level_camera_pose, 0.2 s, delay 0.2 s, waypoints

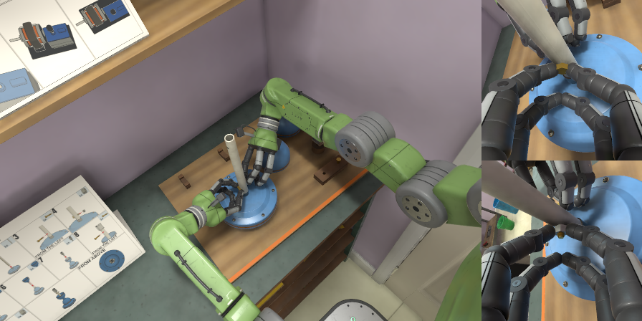R -67 817 494, -33 53 -78, -46 63 63, 10, tips 18 -14 145, 18 12 147, -18 6 146, -18 -7 146. L -123 825 464, 52 51 69, 54 43 -72, 6, tips 19 11 146, 18 -11 146, -18 -4 145, -18 5 144. Base. Camera 1786, -10 82 57, 99 12 0
R483704373467553422454563563010t500500500i500500500m500500500r500500500 L469706366552551569554543428006t500500500i500500500m500500500r500500500 B500500500

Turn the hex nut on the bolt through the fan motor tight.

R483705373467553422453562562014t500497500i500501499m500503499r500497499 L469706366551551569554543428000t498472483i503541471m500536472r500464473
